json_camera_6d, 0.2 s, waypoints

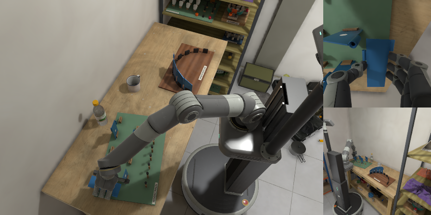R -278 388 1249, -23 54 81, -23 78 -59, 52, tips 0 -39 176, 30 37 178, 0 37 178, -30 37 178. Base. Camera 1338, 0 -55 -83
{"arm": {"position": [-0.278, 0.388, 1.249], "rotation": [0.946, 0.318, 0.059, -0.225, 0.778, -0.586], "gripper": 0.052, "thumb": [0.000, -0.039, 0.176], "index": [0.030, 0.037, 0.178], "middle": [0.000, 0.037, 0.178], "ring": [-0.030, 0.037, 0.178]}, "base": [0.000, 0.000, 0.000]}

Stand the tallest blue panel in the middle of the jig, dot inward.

{"arm": {"position": [-0.281, 0.386, 1.243], "rotation": [0.947, 0.317, 0.058, -0.225, 0.779, -0.585], "gripper": 0.037, "thumb": [0.000, -0.014, 0.169], "index": [0.030, 0.023, 0.175], "middle": [0.000, 0.023, 0.175], "ring": [-0.030, 0.023, 0.175]}, "base": [0.001, 0.000, 0.000]}
